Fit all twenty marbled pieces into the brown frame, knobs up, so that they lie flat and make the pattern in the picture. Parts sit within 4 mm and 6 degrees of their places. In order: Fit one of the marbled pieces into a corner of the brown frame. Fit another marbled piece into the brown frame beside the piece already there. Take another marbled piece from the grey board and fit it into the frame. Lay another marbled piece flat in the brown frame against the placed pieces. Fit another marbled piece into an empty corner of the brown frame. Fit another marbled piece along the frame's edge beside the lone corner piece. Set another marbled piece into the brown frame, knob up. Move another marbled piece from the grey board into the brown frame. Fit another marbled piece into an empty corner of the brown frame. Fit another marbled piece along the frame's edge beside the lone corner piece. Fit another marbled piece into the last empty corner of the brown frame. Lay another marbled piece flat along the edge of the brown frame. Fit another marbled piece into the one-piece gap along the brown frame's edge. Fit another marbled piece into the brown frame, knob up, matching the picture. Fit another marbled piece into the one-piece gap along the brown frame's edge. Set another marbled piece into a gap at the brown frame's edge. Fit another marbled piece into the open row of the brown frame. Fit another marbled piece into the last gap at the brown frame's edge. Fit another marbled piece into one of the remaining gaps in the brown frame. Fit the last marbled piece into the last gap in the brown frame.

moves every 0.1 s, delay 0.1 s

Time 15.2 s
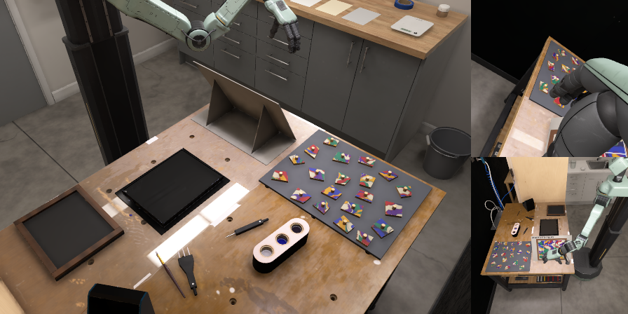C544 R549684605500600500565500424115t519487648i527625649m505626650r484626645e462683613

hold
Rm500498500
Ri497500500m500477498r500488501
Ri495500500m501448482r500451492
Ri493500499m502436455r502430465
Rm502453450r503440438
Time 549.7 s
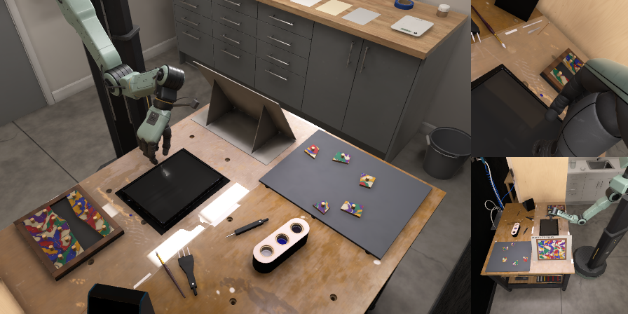C544 R435723481500600500445500416017t519531648i520582650m508553589r487549580e391701564

R499500500 B464501469
B459501466
B454502462
B449502457
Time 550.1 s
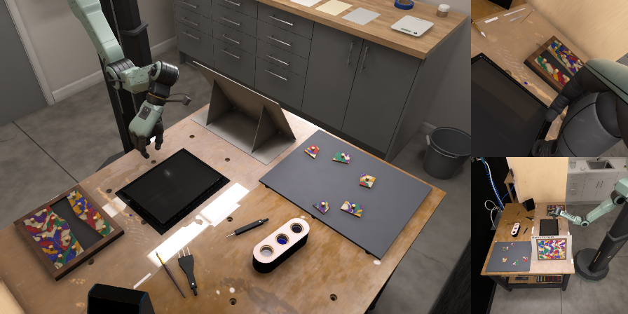C544 R427723489500600500437500422017t519531648i520582650m508553589r487549580e391701577

R500499501 B446502456
B443502453
B440503450
R500500500 B439503449
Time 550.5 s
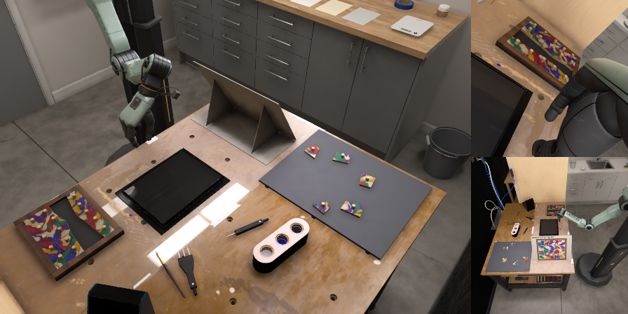C544 R416723503500600500426500432017t519531648i520582650m508553589r487549580e393701596

B438503449
B437503448
B437503448
B439503449
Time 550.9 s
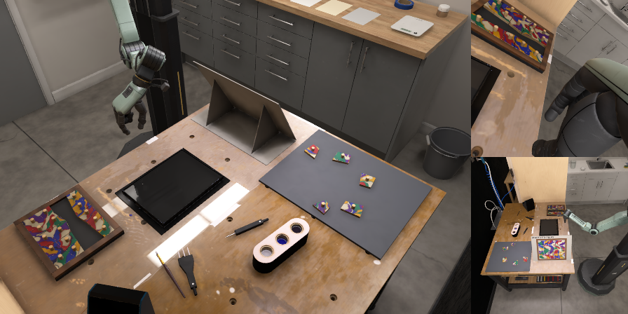C544 R406723520500600500416500445017t519531648i520582650m508553589r487549580e399701615

B440503450
B442503453
B445503455
B449502458
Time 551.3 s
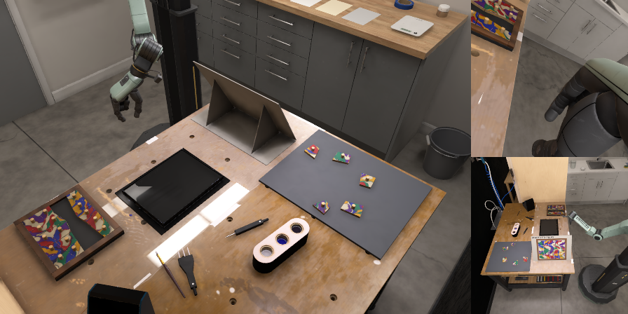C544 R399723538500600500409500459017t519531648i520582650m508553589r487549580e407701632

B453502462
B458502465
B463502469
R500500499 B468501475
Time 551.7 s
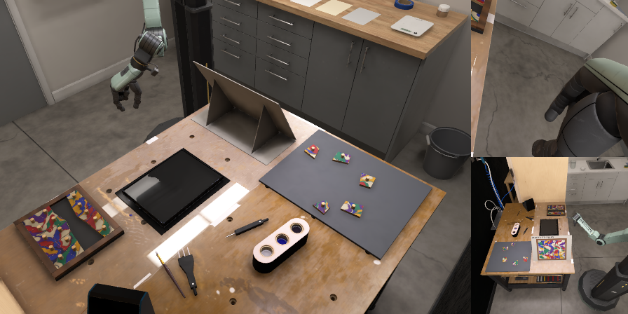C544 R396723552500600500404500470017t519531648i520582650m508553589r487549580e414701644

B473501480
B480501484
R500501500 B486501488
B492501493
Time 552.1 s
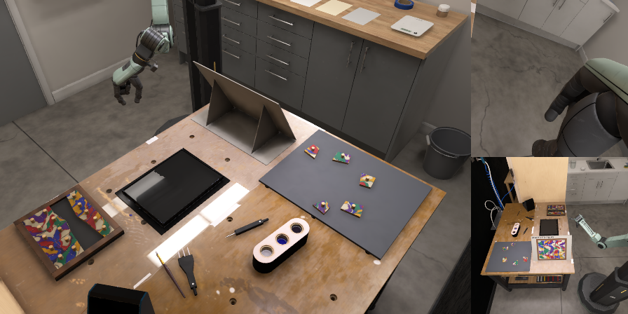C544 R397723559500600500403500476017t519531648i520582650m508553589r487549580e419701649

hold
B497501495
B492501489
B486501485
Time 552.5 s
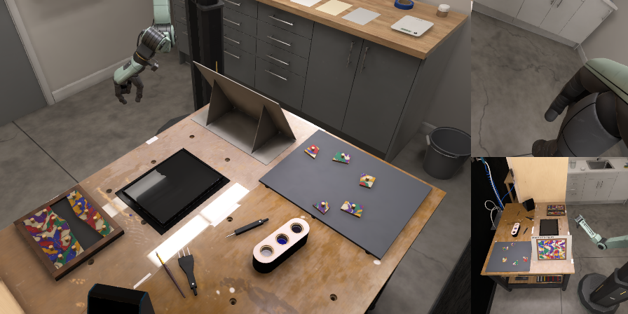C544 R395724561500600500403500478017t519531648i520582650m508553589r487549580e420701651

B482501483
B477501481
B473501477
B469501473
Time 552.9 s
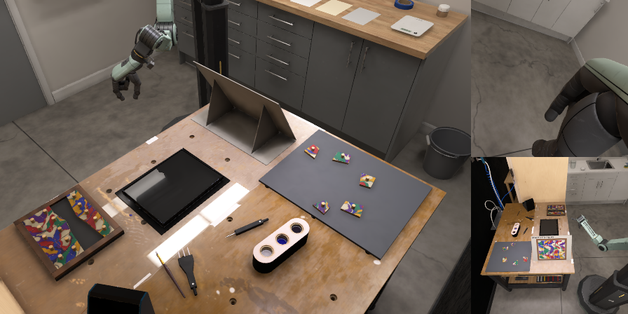C544 R393723568500600500401500484017t519531648i520582650m508553589r487549580e424701656

B465501469
R500499501 B460501465
B457502460
B454502456
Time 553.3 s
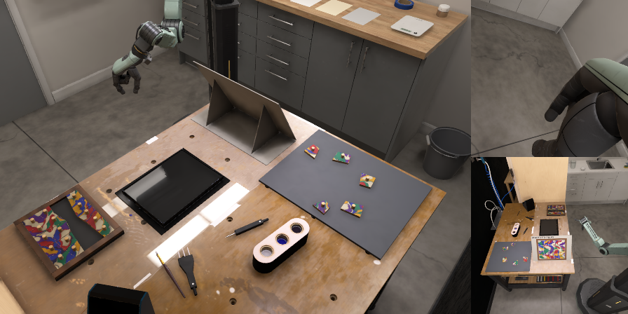C544 R391723580500600500400500496017t519531648i520582650m508553589r487549580e432701665

B450502454
B447502451
B445503447
B443503444
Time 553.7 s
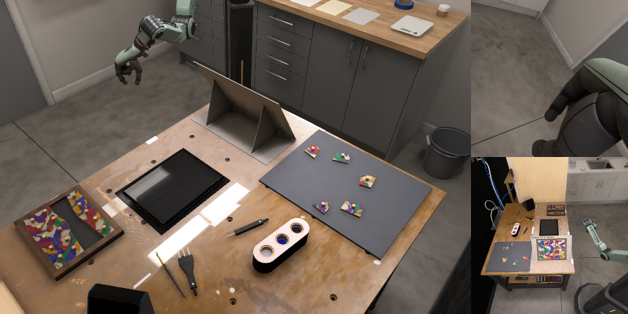C544 R391723598500600500401500511017t519531648i520582650m508553589r487549580e445701676

R499500500 B441503443
B439503442
B437503440
R501500500 B436504438
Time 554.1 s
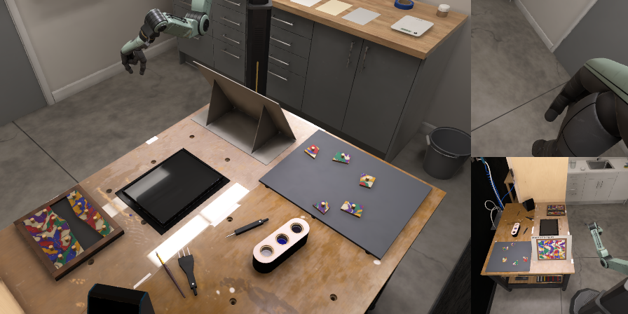C544 R393723619500600500404500529017t519531648i520582650m508553589r487549580e462701685

B436504436
B436504437
B436504438
B436504438
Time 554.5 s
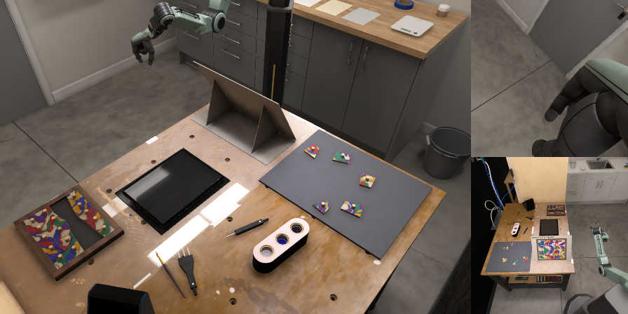C544 R400723641500600500412500548017t519531648i520582650m508553589r487549580e481701692

B437504439
B438504440
B439503442
B441503444
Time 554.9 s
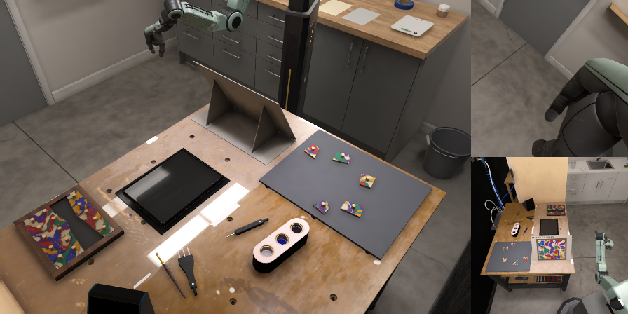C544 R412723660500600500424500564017t519531648i520582650m508553589r487549580e500701694

B443503445
B446503448
B449503451
B451502453
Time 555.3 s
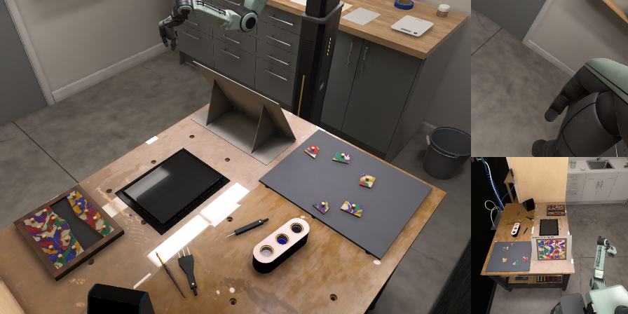C544 R425723674500600500436500577017t519531648i520582650m508553589r487549580e517701693

B454502457
R500500499 B458502460
B462502464
R499500500 B466501469
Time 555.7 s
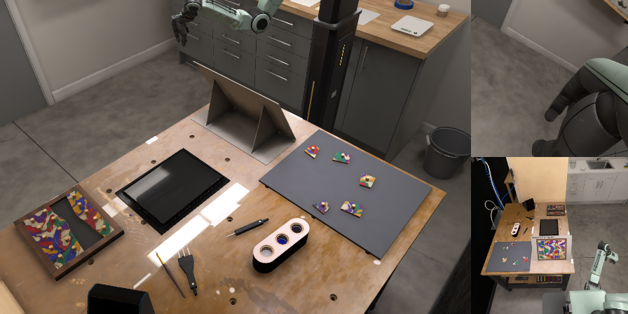C544 R437723684500600500447500585017t519531648i520582650m508553589r487549580e530701690

B470501474
B474501477
B479501481
B484500486
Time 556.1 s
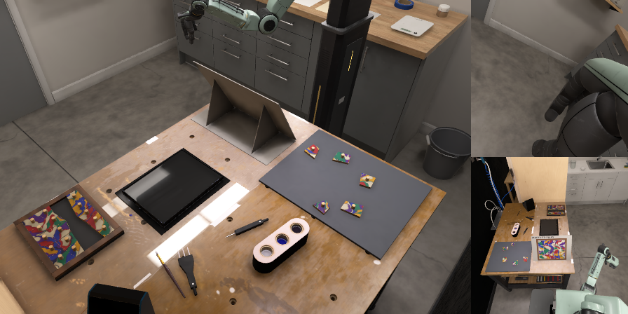C544 R445723689500600500455500589017t519531648i520582650m508553589r487549580e538701687

R499501500 B488500490
B492500492
hold
R500500500
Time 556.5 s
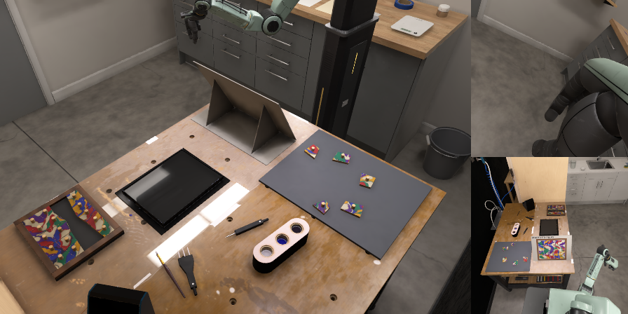C544 R448723689500600500457500590017t519531648i520582650m508553589r487549580e541701685

hold
hold
hold
hold
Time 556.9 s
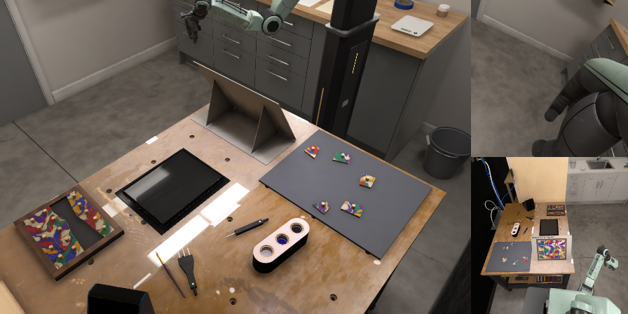C544 R448723690500600500457500590017t519531648i520582650m508553589r487549580e540701686

hold
hold
B496500501
B488500502
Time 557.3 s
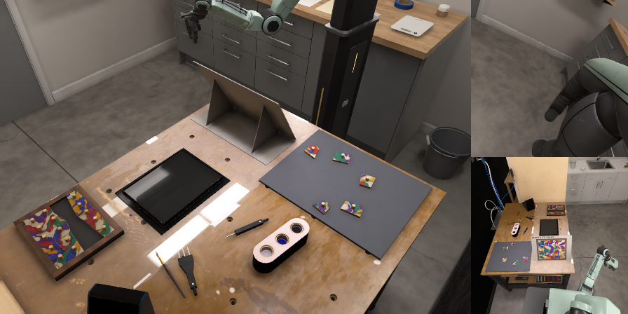C544 R448723690500600500458500591017t519531648i520582650m508553589r487549580e541701685

B479500504
B470500507
B463499509
B457499510
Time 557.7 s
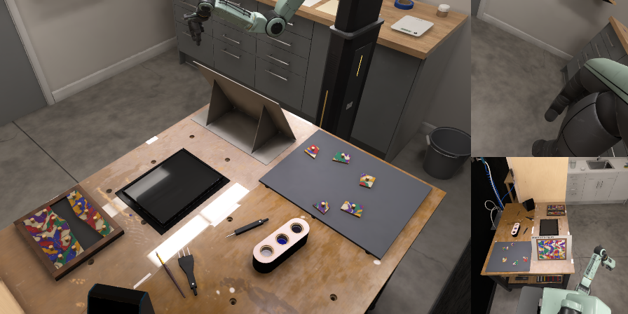C544 R455723681500600500457500590017t519531648i520582650m508553589r487549580e549701675

B451499508
B447499507
B443499507
B441499508
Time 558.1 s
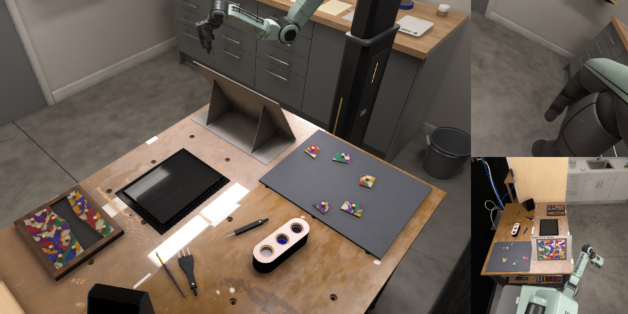C544 R470723660500600500455500589017t519531648i520582650m508553589r487549580e565701655

B440499508
B441499507
B442499506
B445500506
